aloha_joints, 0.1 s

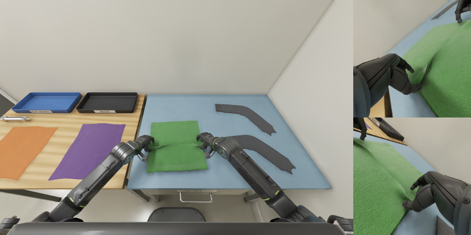R joints 3 32 -29 109 27 -46 17, 464 -126 207, 10 22 -97, 92 35 17, 21, tips 14 17 104, 13 64 105, 5 38 61, -8 34 53, -18 33 48. L joints 0 34 -29 113 19 -47 27, 450 136 207, 12 -21 -97, -95 26 -17, 22, tips 14 -16 104, 13 -63 105, 5 -37 60, -9 -34 55, -18 -33 48. Torso joints 782. Base. Head 0 50. Camera 129 0 834, 64 0 -77, 0 -100 0
[-0.005, 0.594, -0.503, 1.966, 0.340, -0.814, 0.463, 0.27, 0.014, -0.016, 0.104, 0.013, -0.063, 0.105, 0.005, -0.037, 0.060, -0.009, -0.034, 0.055, -0.018, -0.033, 0.048, 0.056, 0.561, -0.503, 1.897, 0.468, -0.808, 0.297, 0.27, 0.014, 0.017, 0.104, 0.013, 0.064, 0.105, 0.005, 0.038, 0.061, -0.008, 0.034, 0.053, -0.018, 0.033, 0.048, 0.782, 0.000, 0.000, 0.000, 0.001, 0.874]

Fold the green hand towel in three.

[-0.002, 0.593, -0.504, 1.961, 0.341, -0.813, 0.461, 0.34, 0.013, -0.010, 0.104, 0.013, -0.063, 0.105, 0.005, -0.037, 0.062, -0.009, -0.034, 0.055, -0.018, -0.034, 0.048, 0.060, 0.559, -0.505, 1.891, 0.470, -0.805, 0.294, 0.34, 0.012, 0.009, 0.104, 0.013, 0.063, 0.105, 0.005, 0.037, 0.062, -0.008, 0.034, 0.054, -0.018, 0.033, 0.048, 0.782, 0.000, 0.000, 0.000, 0.001, 0.874]
